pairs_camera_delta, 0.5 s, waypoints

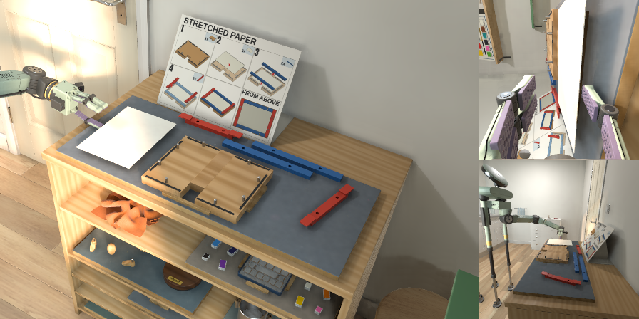R -422 -131 1568, 87 46 -19, -23 71 67, 60. Base. Camera 981, 8 -77 -63

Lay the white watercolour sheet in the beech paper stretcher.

position x=+18 y=+7 z=-5 rotation rx=+0.1 ry=-0.1 rz=+0.0
